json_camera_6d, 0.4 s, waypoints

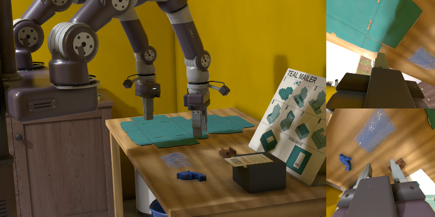R 117 68 1722, 5 98 21, 31 -22 93, 55. L -52 28 1944, 4 98 21, 54 16 -83, 0. Base. Camera 1322, -4 -98 -21
{"right": {"position": [0.117, 0.068, 1.722], "rotation": [-0.951, -0.021, 0.309, 0.306, -0.216, 0.927], "gripper": 0.055}, "left": {"position": [-0.052, 0.028, 1.944], "rotation": [0.844, -0.151, 0.515, 0.535, 0.158, -0.830], "gripper": 0.000}, "base": [0.000, 0.000, 0.000]}

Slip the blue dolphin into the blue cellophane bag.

{"right": {"position": [0.118, 0.067, 1.726], "rotation": [-0.951, -0.023, 0.308, 0.306, -0.209, 0.929], "gripper": 0.055}, "left": {"position": [-0.050, 0.029, 1.948], "rotation": [0.844, -0.146, 0.516, 0.535, 0.156, -0.831], "gripper": 0.000}, "base": [-0.017, -0.003, -0.181]}
